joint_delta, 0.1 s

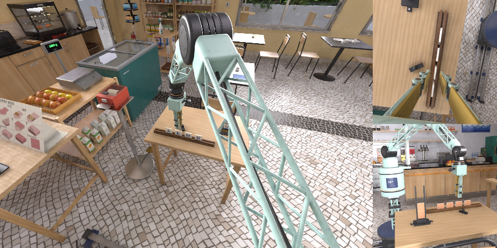R joints -34 60 75 -1 46 -55, 815 529 127, 0 -1 -100, -100 1 0, 32. Torso joints 205. Base. Camera 59 235 880, 70 22 -68, 30 -95 0

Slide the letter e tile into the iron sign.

R499508502509488494500 B500500500
